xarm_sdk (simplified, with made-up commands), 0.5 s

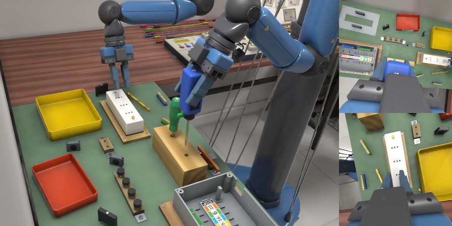R 535 -51 106, -6 42 -91, 99 14 0, 23. L 451 276 261, 49 6 -87, 12 -99 0, 46. Base. Camera 738 907 684, -30 -76 -57, -95 31 8
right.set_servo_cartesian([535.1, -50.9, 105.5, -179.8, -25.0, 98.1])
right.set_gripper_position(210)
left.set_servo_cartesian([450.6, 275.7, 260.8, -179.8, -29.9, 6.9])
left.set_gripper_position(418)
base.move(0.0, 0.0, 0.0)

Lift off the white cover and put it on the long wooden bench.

right.set_servo_cartesian([536.6, -7.3, 60.4, -179.9, -24.9, 98.2])
right.set_gripper_position(239)
left.set_servo_cartesian([449.8, 275.0, 262.1, -179.7, -30.0, 6.9])
left.set_gripper_position(328)
base.move(0.1, -0.1, 0.0)
